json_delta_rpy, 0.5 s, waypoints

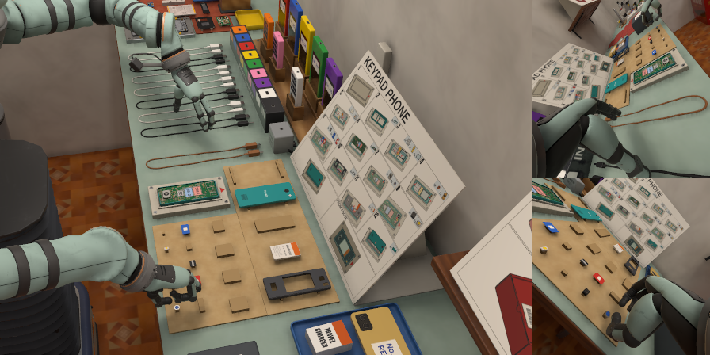R 442 -435 32, 5 0 -100, 100 0 5, 6, tips 15 26 91, 15 52 92, 6 37 62. L 546 35 72, 0 0 -100, -57 82 0, 81, tips 13 10 103, 18 -89 104, 3 -90 105. Base. Camera 396 -1106 922, 21 71 -67, 97 -25 4

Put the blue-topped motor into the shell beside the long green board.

{"right": {"position": {"x": -0.1, "y": 4.3, "z": -22.0}, "grip": 0.07, "thumb": {"thumb_x": -0.1, "thumb_y": 0.1, "thumb_z": 0.0}, "index": {"index_x": 0.0, "index_y": -0.2, "index_z": 0.0}, "middle": {"middle_x": -0.8, "middle_y": 0.1, "middle_z": 0.2}}, "left": {"position": {"x": 0.0, "y": 0.1, "z": 0.0}, "rotation": {"roll": -0.1, "pitch": 0.0, "yaw": 0.0}}, "base": {"forward": 0.0, "left": -0.1, "turn_left": 0.0}}
